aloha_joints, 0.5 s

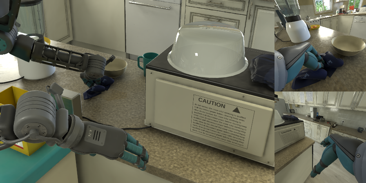R joints 24 25 -31 101 46 -58 24, 560 -49 1182, -6 49 -87, 95 30 11, 96, tips 15 -12 123, 21 106 124, 4 106 125, -13 107 122. L joints -32 -5 33 102 -32 -88 149, 62 551 932, 4 44 -89, 97 -22 -7, 0, tips 14 -39 125, 22 -50 126, 3 -49 126, -11 -41 118. Torso joints 723. Camera 903 -564 1699, -43 75 -50, 87 50 0
[-0.561, -0.091, 0.571, 1.779, -0.566, -1.536, 2.596, 0.00, 0.014, -0.039, 0.125, 0.022, -0.050, 0.126, 0.003, -0.049, 0.126, -0.011, -0.041, 0.118, 0.414, 0.435, -0.548, 1.768, 0.799, -1.014, 0.421, 1.00, 0.015, -0.012, 0.123, 0.021, 0.106, 0.124, 0.004, 0.106, 0.125, -0.013, 0.107, 0.122, 0.723]

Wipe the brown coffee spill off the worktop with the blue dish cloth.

[-0.731, -0.176, 0.633, 1.825, -0.523, -1.384, 2.600, 0.00, 0.021, -0.082, 0.099, 0.017, -0.023, 0.111, 0.006, -0.034, 0.117, -0.011, -0.043, 0.118, 0.413, 0.436, -0.547, 1.771, 0.798, -1.015, 0.422, 1.00, 0.015, -0.012, 0.123, 0.021, 0.106, 0.124, 0.004, 0.106, 0.125, -0.013, 0.107, 0.122, 0.723]
